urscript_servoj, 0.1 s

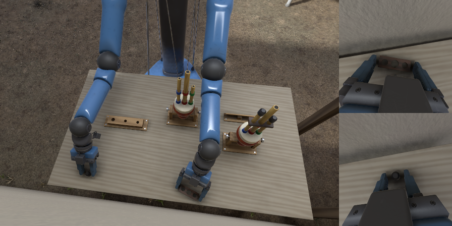R joints 5 45 53 4 -60 -5, 816 -266 20, 61 0 -79, 0 -100 0, 43. L joints 0 54 35 15 -54 -26, 842 172 21, 58 -21 -79, -35 -94 -1, 94. Torso joints 478. Base. Camera 911 112 881, -43 -7 -90, -12 99 -2
servoj([0.0844, 0.7821, 0.9241, 0.0616, -1.0489, -0.0941]) # right
rq_move(139) # right
servoj([0.0052, 0.9434, 0.6135, 0.2672, -0.9409, -0.4554]) # left
rq_move(0) # left
set_torso([0.478])
set_base([0.000, 0.000, 0.0000])

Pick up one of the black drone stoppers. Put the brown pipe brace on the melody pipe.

servoj([0.0843, 0.7829, 0.9230, 0.0614, -1.0489, -0.0940]) # right
rq_move(248) # right
servoj([0.0053, 0.9460, 0.6049, 0.2686, -0.9356, -0.4573]) # left
rq_move(109) # left
set_base([0.000, 0.000, -0.0004])
